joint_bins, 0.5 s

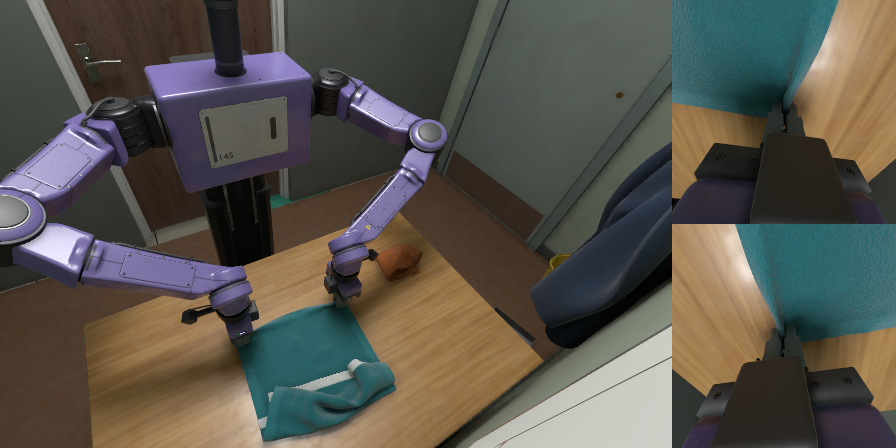R joints 94 43 57 112 -81 -71 5, 423 -160 835, 1 0 -100, 100 -7 1, 9. L joints 83 34 70 103 -79 -81 2, 445 98 835, 1 0 -100, -100 6 -1, 8. Torso joints 798. Base. Camera 811 -199 1597, -58 40 -71, 50 86 8

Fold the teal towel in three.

146 136 133 141 148 112 131 17 146 134 131 141 147 115 134 21 125 128 128 128
